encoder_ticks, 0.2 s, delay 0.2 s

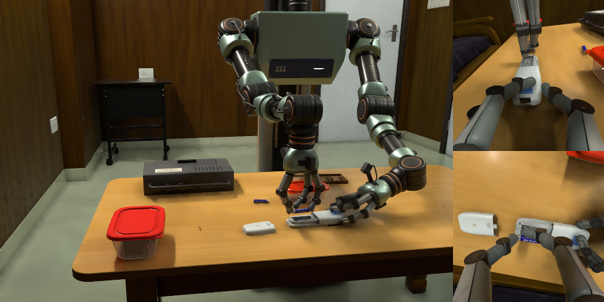R joints 48 -10 49 -7 -97 -103, 640 -139 51, 0 0 -100, -35 94 0, 23, tips 0 -26 145, 12 0 143, -12 28 146. L joints 37 -6 36 69 -69 -22, 624 -36 21, 20 -92 -35, -98 -15 -17, 25, tips 0 28 145, 12 3 142, -12 -32 147. Torso joints 362. Base. Camera 1540 -407 420, -96 10 -24, 10 99 0
2592,1931,2609,1969,940,871,23,0,-26,145,12,0,143,-12,28,146,2467,1983,2454,2838,1268,1802,25,0,28,145,12,3,142,-12,-32,147,362,0,0,2048

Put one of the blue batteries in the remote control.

2594,1933,2572,1971,976,877,8,0,-18,143,12,0,143,-12,15,143,2469,1982,2451,2835,1270,1803,10,0,2,135,12,1,145,-12,-3,138,362,0,0,2048
